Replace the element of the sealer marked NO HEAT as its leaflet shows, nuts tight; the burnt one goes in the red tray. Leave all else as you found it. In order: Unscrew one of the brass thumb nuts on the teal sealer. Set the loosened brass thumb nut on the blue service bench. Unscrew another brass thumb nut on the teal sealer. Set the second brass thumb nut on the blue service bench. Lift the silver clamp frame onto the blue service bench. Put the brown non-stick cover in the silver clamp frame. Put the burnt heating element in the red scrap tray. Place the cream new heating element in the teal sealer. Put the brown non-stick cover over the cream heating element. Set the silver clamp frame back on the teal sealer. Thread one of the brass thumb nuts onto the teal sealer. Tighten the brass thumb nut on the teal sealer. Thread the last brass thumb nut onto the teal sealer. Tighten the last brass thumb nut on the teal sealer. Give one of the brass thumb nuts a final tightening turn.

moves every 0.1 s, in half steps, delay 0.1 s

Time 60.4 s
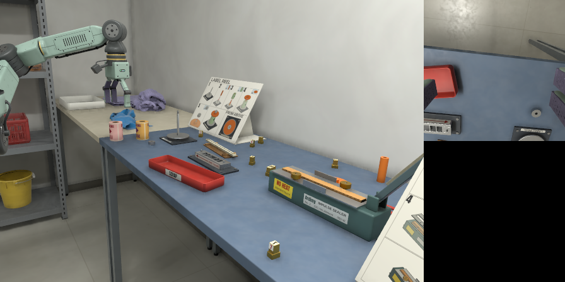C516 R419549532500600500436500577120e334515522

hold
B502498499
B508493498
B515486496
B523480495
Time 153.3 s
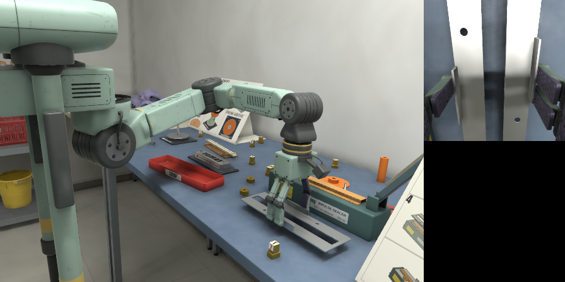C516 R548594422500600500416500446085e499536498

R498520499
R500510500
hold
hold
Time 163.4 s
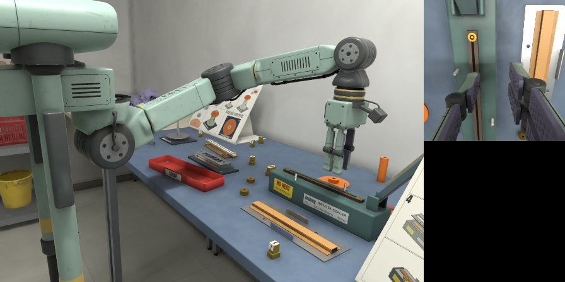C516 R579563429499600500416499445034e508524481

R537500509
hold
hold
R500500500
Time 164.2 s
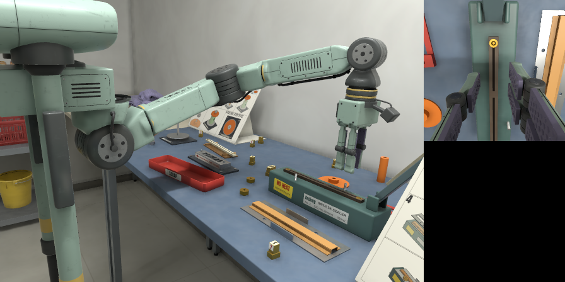C516 R581565433500600500416500445030e509525480

R470534547
R468538551
R469538549
R472536544500500500500
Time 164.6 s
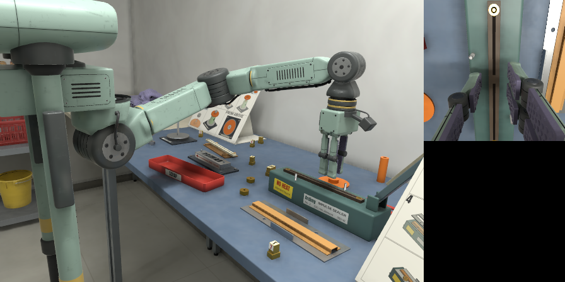C516 R575573443500600500416500445030e502528492

R481532530
R489530517
R496528507
R499520502
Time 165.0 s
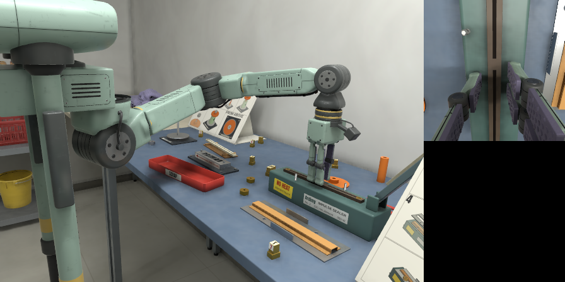C516 R572579447500600500416500445030e498531497

hold
hold
R500500500500500500483
hold
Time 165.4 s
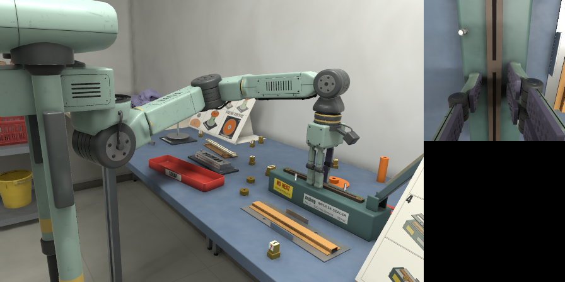C516 R572580447500600500416500445029e498532497

hold
hold
hold
hold
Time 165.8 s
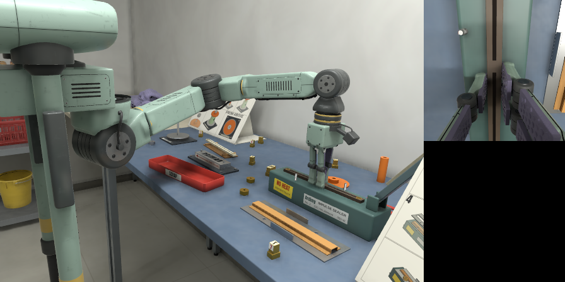C516 R572580447500600500416500445016e498532497

R500500500500500500496
hold
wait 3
R500484500
R500466500
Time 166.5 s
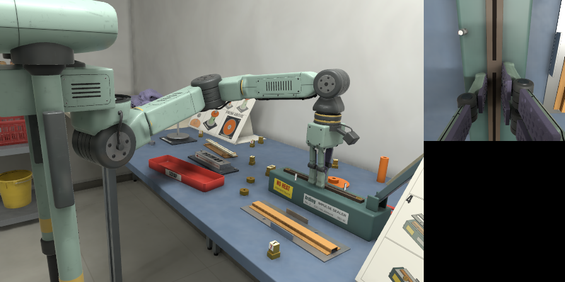C516 R572580447500600500416500445016e498531497

R496446502500498500500
R486436508
R456452524500498500500
R427474541500496500500e437494550
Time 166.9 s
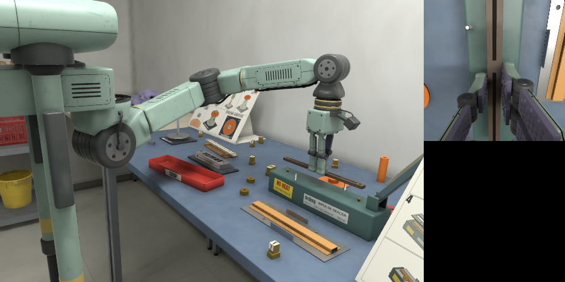C516 R570569448501600500417501444016e494526498

R410490552499494502500
R407498553499496502500
R407502550499496502500
R409502551501496503500
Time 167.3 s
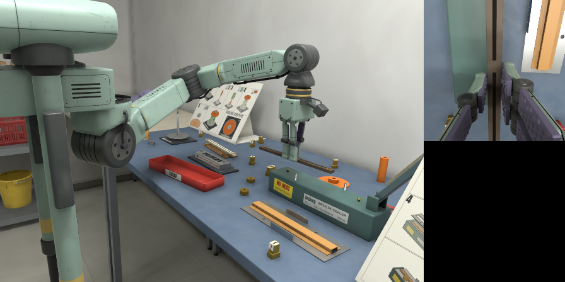C516 R551566459501600500419501442016e476527511

R409502551501496503500
R409500551499496502500
R407500553499494502500e390488525
R407502553e385486517
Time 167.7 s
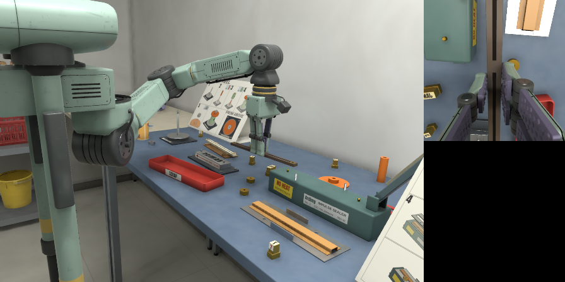C516 R531567470501600500421501439016e454527519

R406500552499496502500e387502514
R407500550499496502500e390514509
R409502551501496503500e381494493
R409502551501496503500e382496484
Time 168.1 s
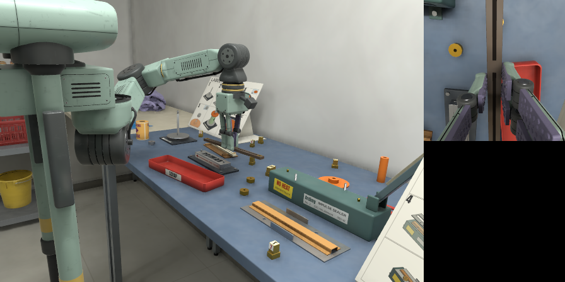C516 R508567483501600500423501436016e428527520

R407500550499494502500e378496475
R407502553e379498466
R409510551502496501500e389510463
R415524548502494501500e394508454
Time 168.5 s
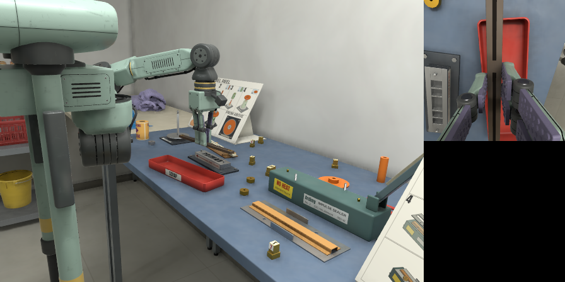C516 R490567493501600500425500434016e402528513

R436548538e418516462
R455566526499496502500e443534478
R477564514
R492550505
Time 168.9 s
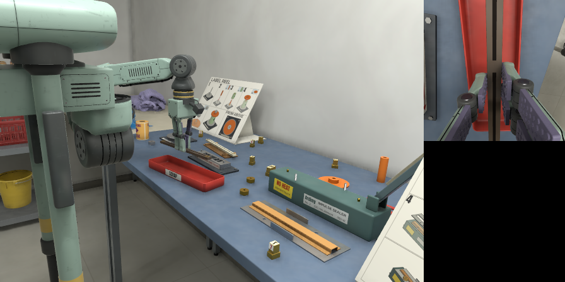C516 R477579500500600500427500431016e388534508

R500526500
hold
hold
hold
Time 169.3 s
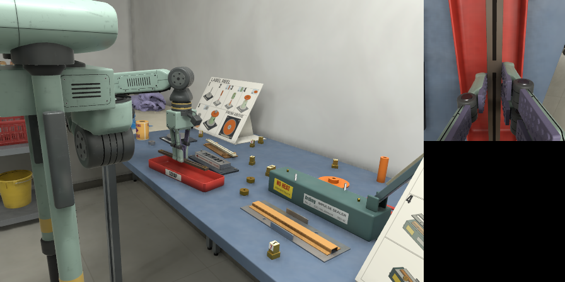C516 R477583500500600500427500431016e388536508

R506522499500498500500
R508546498
R509548496
R507540497
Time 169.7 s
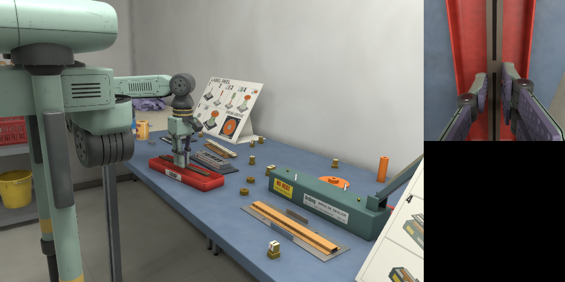C516 R479591500500600500428500431016e389538509

R504530498
R502522501
hold
R500502500
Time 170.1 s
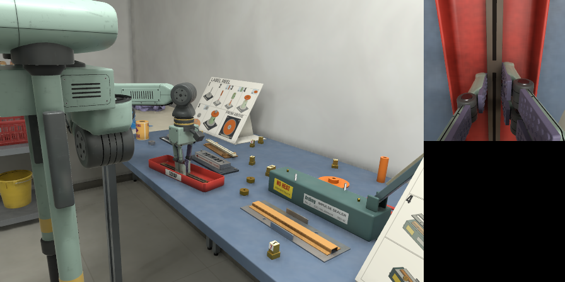C516 R479596500500600500428500431016e390541510

hold
R500500500500498500500
hold
hold
R500500500500500500514
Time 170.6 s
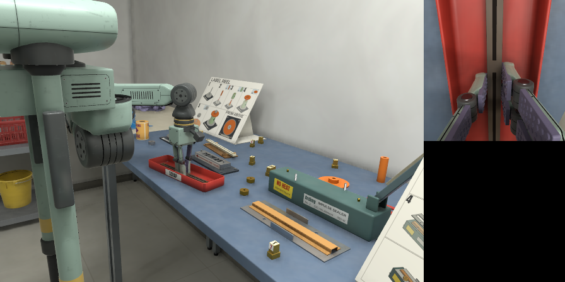C516 R479596500500600500428500430016e390541510

hold
hold
hold
hold
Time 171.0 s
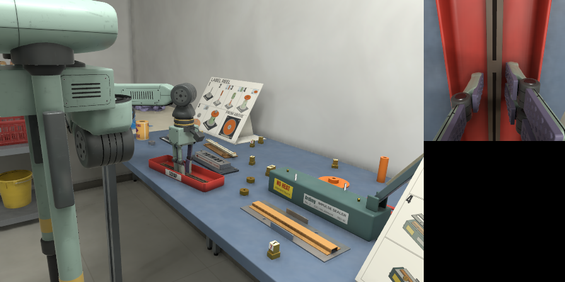C516 R479596500500600500428500430030e390541510

hold
R500496500
R500474500
R500450500500502500504
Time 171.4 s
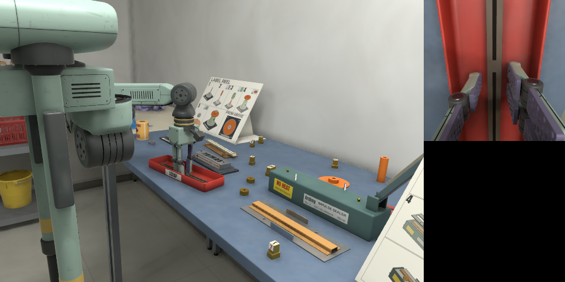C516 R479594500500600500428500430030e390539510

R500430500
R502416501500504500500
R506408509500506500500
R517412522500508500500
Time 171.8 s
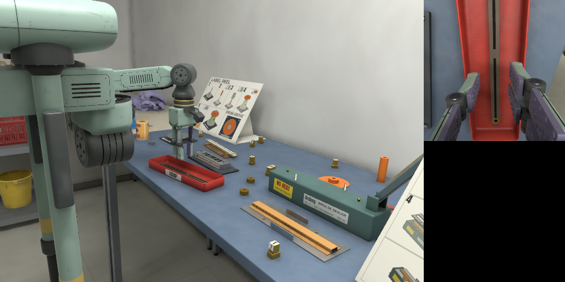C516 R480576500500600500426501432034e391532509

R535438546500510500500
R553466569499512502500
R563488580499512502500
R563498583500510500500
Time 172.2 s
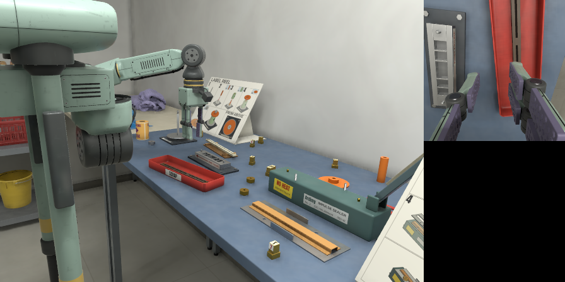C516 R490566513500600499421499439034e403528514

R562502582503510499500
R563502583503510499500
R563502583503510499500
R563502583503510499500
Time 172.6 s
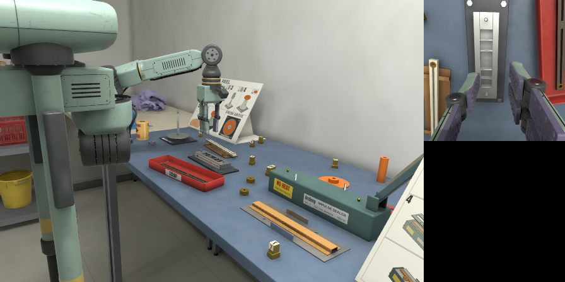C516 R503566531500600499417499445034e417529519

R564500586503510499500
R563504583503510499500
R557520574503512499500
R546538562503510499500
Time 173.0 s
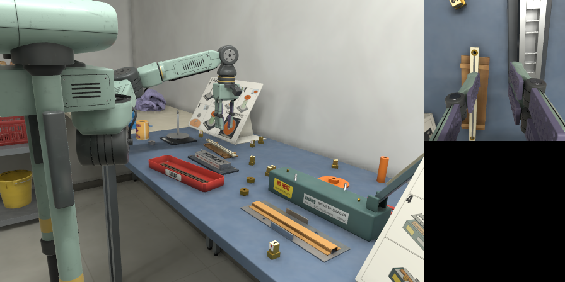C516 R517568548500600499412499452034e434531522

R528546539503506499500
R511542516503504499500
R502526504
hold
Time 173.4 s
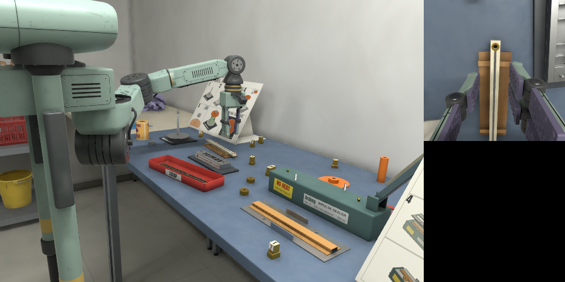C516 R520576553500600500411500455034e438535523

hold
hold
R490514520500502500496
R482528540
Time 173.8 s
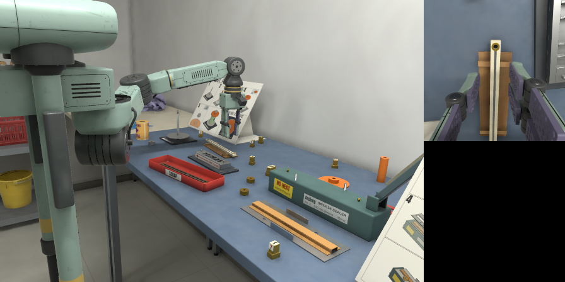C516 R519577555500600500410500456034e437535523

R474538557
R470540562500502500500
R471536553
R477528540501502498500
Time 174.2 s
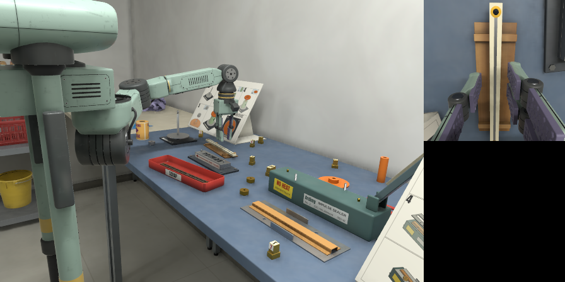C516 R513586568500600499410500457030e436540524

R489514521
hold
hold
hold
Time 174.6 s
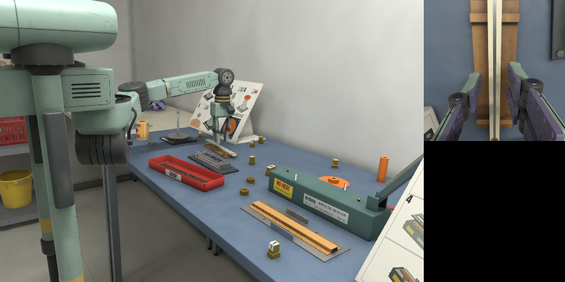C516 R512587570500600500410500457030e435541524

R496512510
R491526518
R493532515
R496528507
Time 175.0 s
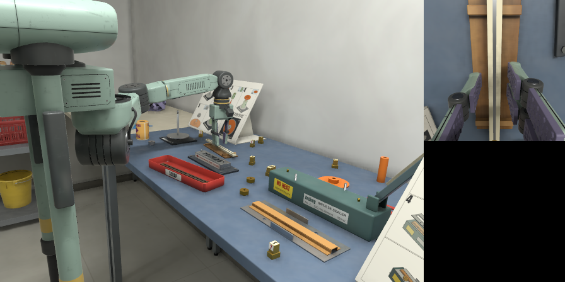C516 R511592572500600500410500457030e435543524

R499516502
R500506500
hold
R501500498500500500483
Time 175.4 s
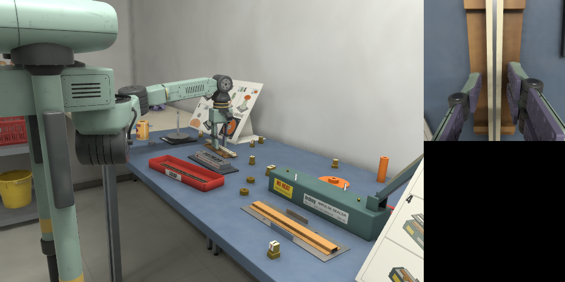C516 R511594572500600500410500457030e435544524

hold
hold
hold
hold
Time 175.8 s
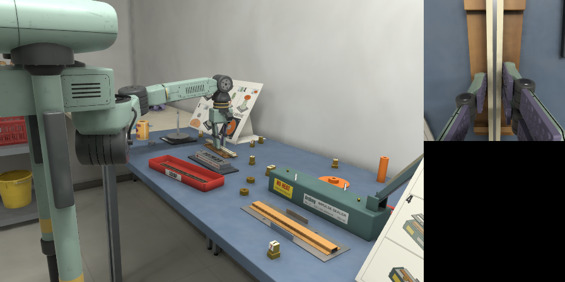C516 R511594572500600500410500457016e435544524

hold
hold
R500500500500500500496
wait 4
R500474500
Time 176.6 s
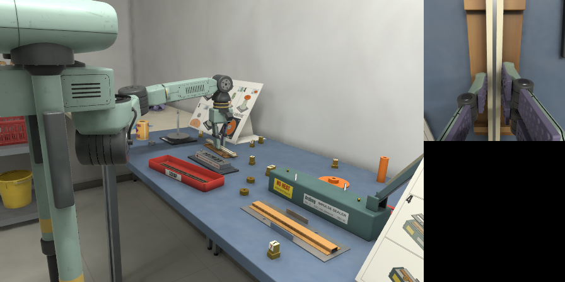C516 R511594572500600500410500457016e435544524

R500444500
R500420500
R502410497
R510408480499498502500
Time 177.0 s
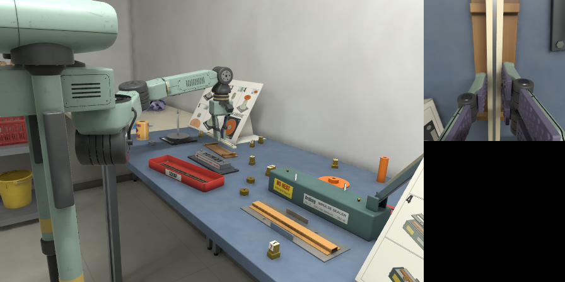C516 R511581572501600500410501457016e437536523

R521416459
R534452432500496500500
R543482409500496500500
R548498402
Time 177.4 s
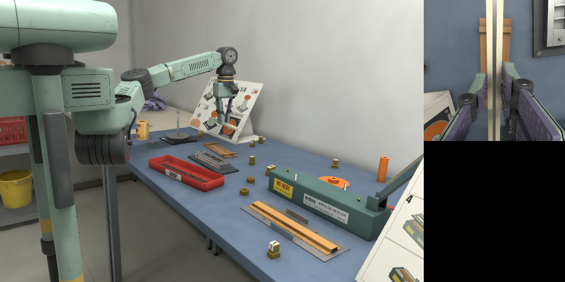C516 R518567558500600501411500455016e439530521

R549500401498498499500
R549502401498496499500
R550502399
R551502397500498500500
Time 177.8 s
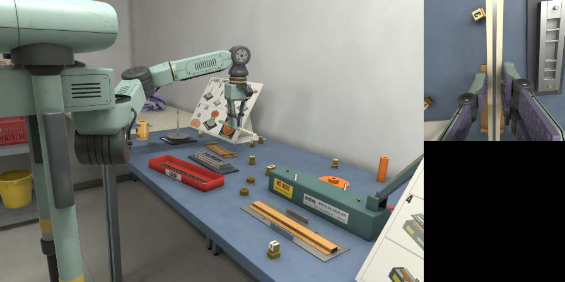C516 R527567539500600500412500453016e442528521

R550500399500496500500
R549500401
R550500399497498501500
R549500401497498501500
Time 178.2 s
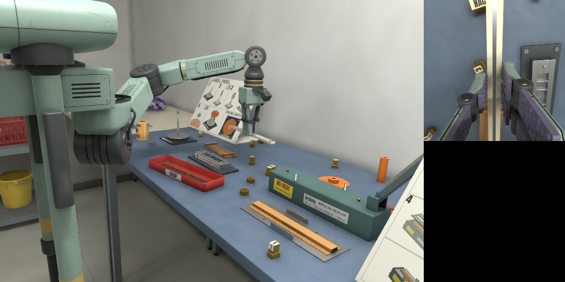C516 R539567514500600501413500451016e451526519

R550500399498496499500
R550500399
R548500402500498500500
R549498401500498500500
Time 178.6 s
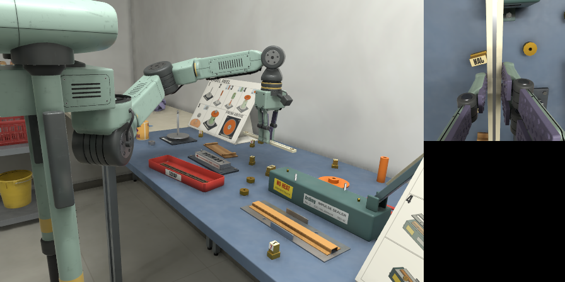C516 R549567495500600500414500449016e465524515

R549498401498496499500
R549500401
R550500399500498500500
R549500401501498498500
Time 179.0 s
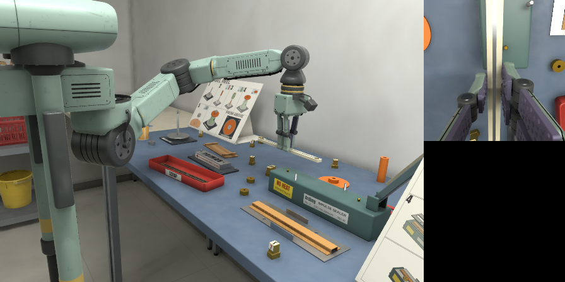C516 R559567473499600500415499447016e480521507

R548500402499496497500
R544506407
R542514415498498499500
R528528444500498500500
